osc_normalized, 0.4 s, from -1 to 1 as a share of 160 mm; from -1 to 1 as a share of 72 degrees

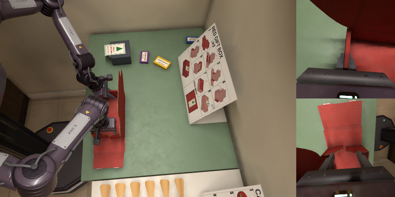R 457 -81 81, -1 0 -100, -100 6 1, 69. L 478 140 22, 44 -1 -90, -4 -100 -1, 9. Base. Camera 625 -417 1055, 4 45 -89, 100 -9 0

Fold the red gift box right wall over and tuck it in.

[-0.056, -0.338, 0.254, 0.056, -0.076, 0.264, 0.36, 0.000, 0.000, 0.000, 0.000, 0.000, 0.000, 0.86, 0.000, 0.000, 0.000]
